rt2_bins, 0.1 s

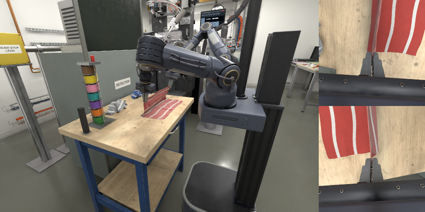R 486 -226 937, 19 16 -97, 98 -3 18, 2. L 499 157 938, 19 -16 -97, -98 -3 -19, 2. Base. Camera 20 907 1247, 42 -83 -37, -90 -44 -3

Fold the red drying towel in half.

0 120 127 125 128 120 126 255 120 128 125 128 121 130 255 128 128 128
